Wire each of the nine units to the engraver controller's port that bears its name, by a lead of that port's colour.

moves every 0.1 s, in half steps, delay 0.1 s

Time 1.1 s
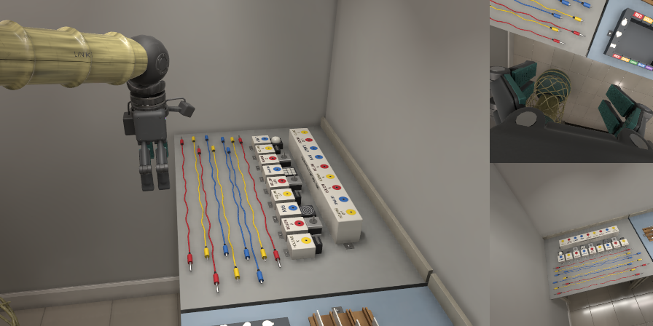C530 R457621446501600500517500401112e396535347

hold
B500500506
B500500520
R500500504 B500500537
B500500551
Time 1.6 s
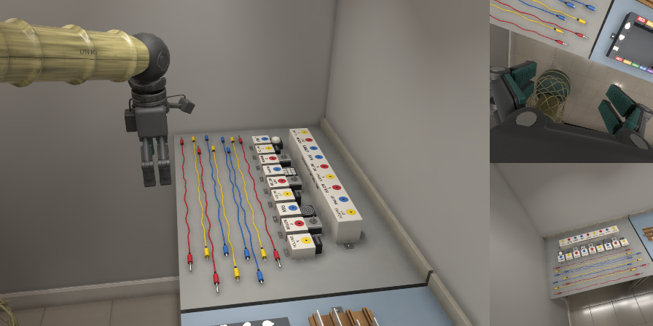C530 R457621459501600501525500403112e402535352

B500500558
R498500503 B500500559
B500500552
R500498500 B500500539
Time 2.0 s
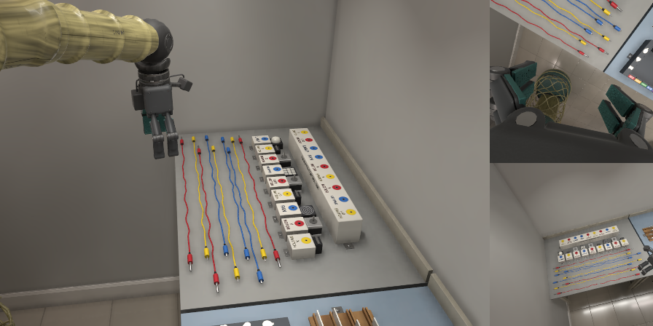C530 R453621483501600500539500408112e416535372

B500500521
R500498496 B504500506
R498500495 B514500500
R503502499 B527500499
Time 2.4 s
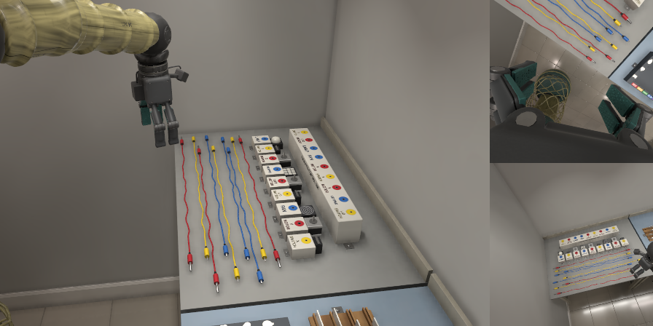C530 R455620489501600501542500409112e421535377

B539500499
B549500499
B556500499
R500500500 B561500499
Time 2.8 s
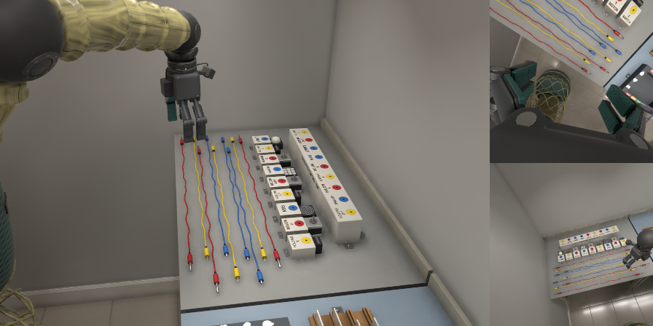C530 R473620497501600500542500409112e440535385

B562500499
B560500499
B554500499
B546500500
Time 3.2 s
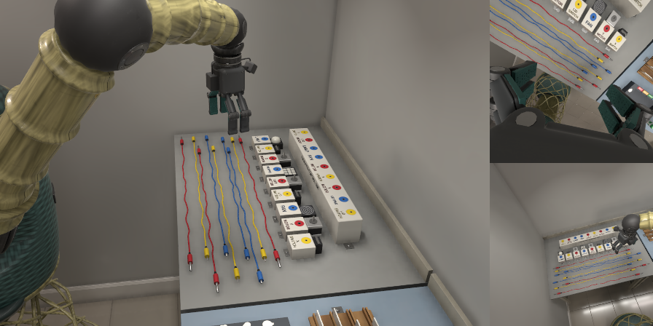C530 R497621508500600500542500409112e463535396

B535500500
B522500500
hold
hold
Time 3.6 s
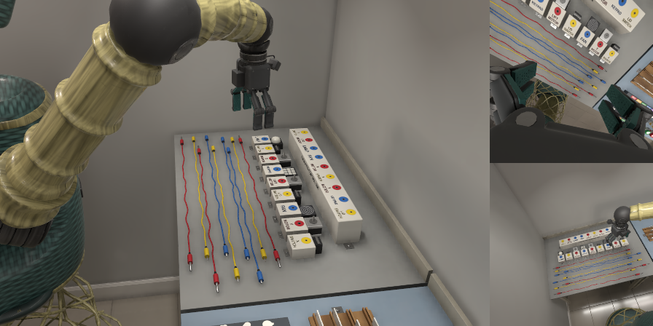C530 R506621512500600500542500409112e472535400

hold
hold
hold
hold
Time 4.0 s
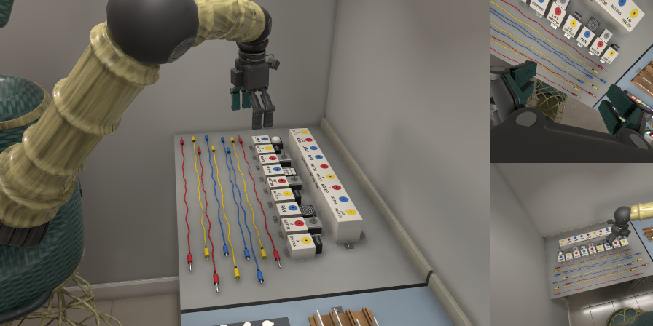C530 R506621512500600500542500409112e472535400

hold
hold
hold
R498506515500500500460
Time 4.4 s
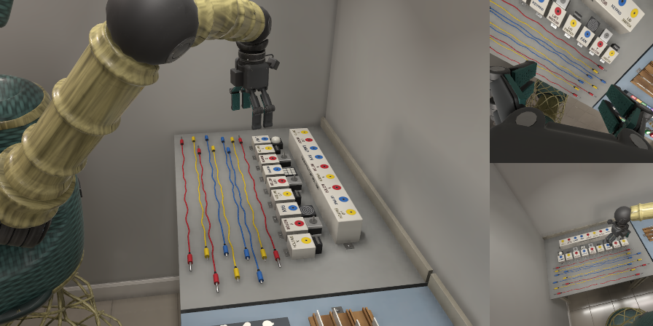C530 R506621512500600500542500409112e472535400

R496514532500500500460
R494528561499504502460
R493542587498506503460e525502592
R492550605497512505471e531510613
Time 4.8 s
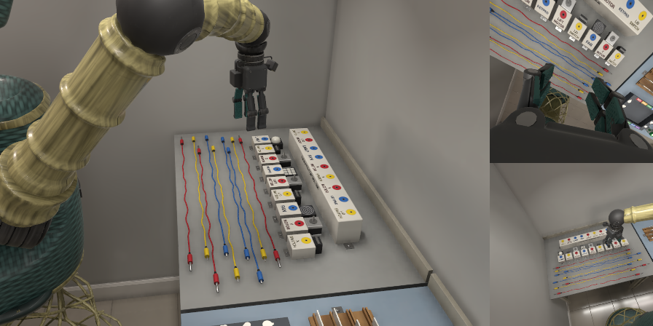C530 R504628527498600499539500408045e475534413

R490552613497518510500e529516624
R490552616497526514500e530524627
R490552616496532519500e531536625
R493552615497538521500e532546616
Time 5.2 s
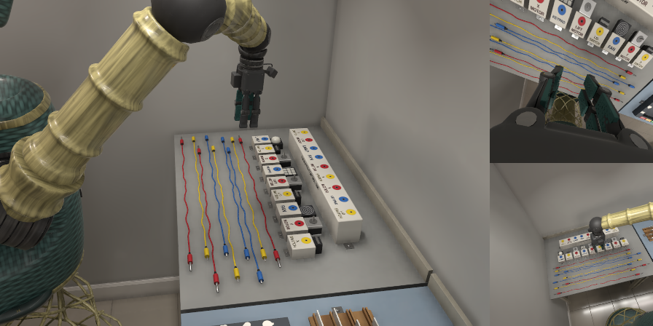C530 R502638549488599497522500402040e481540441

R494552613498544524500e532556607
R496550610502546526500e533562594
R498550606503546527500e531566579
R498548602506546526500e532566566
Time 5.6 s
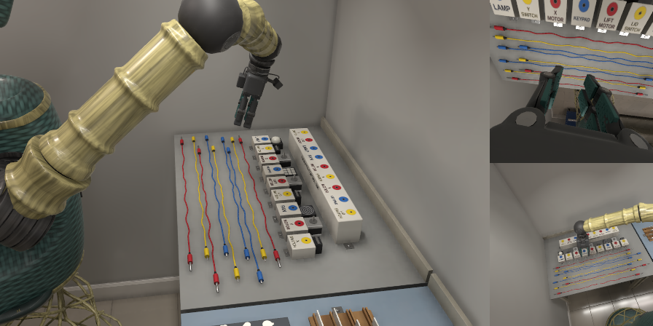C530 R501650576467594504485499401040e488553463

R498546595509546525500e531564551
R499544589510546524500e530562537
R499542584511546525500
R502540579514548524500
